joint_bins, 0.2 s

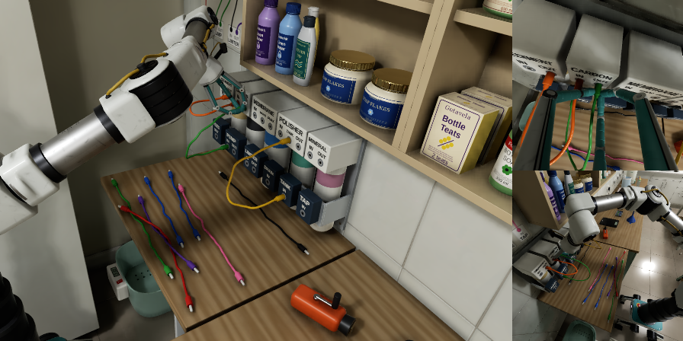R joints 123 11 -103 67 -95 76 -16, 752 37 271, 61 -7 -79, -26 -96 -12, 7, tips 0 -12 197, 6 8 197, -1 8 194. Torso joints 288. Base. Camera 126 -899 780, 51 67 -54, 82 -57 8

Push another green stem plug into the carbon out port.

129 129 128 133 128 129 131 61 128 128 128 128 128 128 128 128 128 128 128 128 128
